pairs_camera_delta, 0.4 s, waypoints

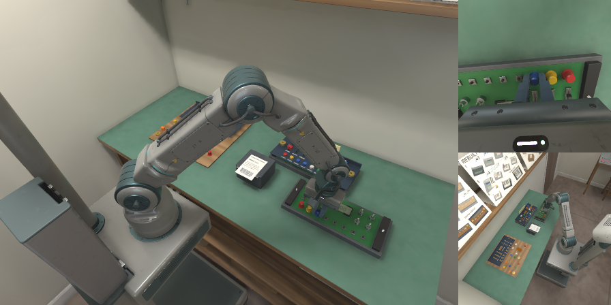R 302 200 881, 6 72 69, -80 -38 46, 15. Base. Camera 820, -6 -72 -69

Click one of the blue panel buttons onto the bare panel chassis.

position x=+0 y=+0 z=+0 rotation rx=+0.2 ry=+0.2 rz=+0.4 grip=+15 | base forward=+0 left=+0 turn_left=+0.0
